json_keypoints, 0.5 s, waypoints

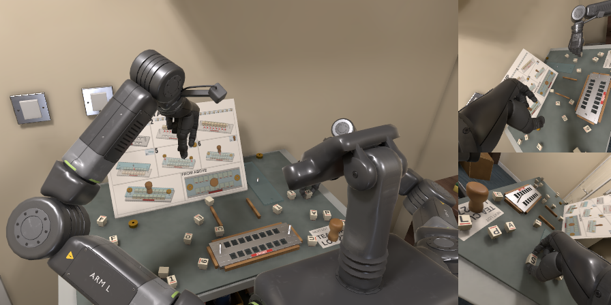R 533 -269 30, 0 4 -100, -6 100 4, 8, tips 15 31 124, 16 64 125, 7 44 68, -10 40 60, -21 40 54. L 458 144 320, 0 0 -100, -83 56 0, 21, tips 15 -20 124, 16 -70 125, 6 -43 74, -10 -40 66, -21 -39 60. Base. Camera -206 332 723, 78 -34 -52, -38 -92 4
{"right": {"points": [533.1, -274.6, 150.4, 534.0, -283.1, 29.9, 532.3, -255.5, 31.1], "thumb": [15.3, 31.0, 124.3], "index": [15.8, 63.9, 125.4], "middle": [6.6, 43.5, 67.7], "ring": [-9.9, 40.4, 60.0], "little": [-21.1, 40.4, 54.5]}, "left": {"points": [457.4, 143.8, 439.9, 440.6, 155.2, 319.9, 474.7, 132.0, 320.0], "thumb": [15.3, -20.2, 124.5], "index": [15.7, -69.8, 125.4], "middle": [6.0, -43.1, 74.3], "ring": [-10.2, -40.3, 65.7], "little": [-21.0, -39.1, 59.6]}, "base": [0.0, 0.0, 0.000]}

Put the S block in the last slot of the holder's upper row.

{"right": {"points": [532.4, -273.0, 170.5, 533.1, -277.6, 50.1, 531.4, -257.7, 51.0], "thumb": [16.2, 43.6, 120.5], "index": [17.4, 51.9, 121.7], "middle": [6.6, 43.5, 64.5], "ring": [-9.9, 41.4, 57.5], "little": [-21.4, 41.5, 51.9]}, "left": {"points": [461.6, 140.7, 427.1, 447.4, 153.0, 307.1, 476.2, 128.2, 307.2], "thumb": [15.2, -23.2, 124.8], "index": [14.6, -69.7, 125.7], "middle": [6.0, -43.3, 73.5], "ring": [-10.2, -40.3, 66.4], "little": [-20.6, -39.2, 59.9]}, "base": [0.1, 0.0, 0.000]}
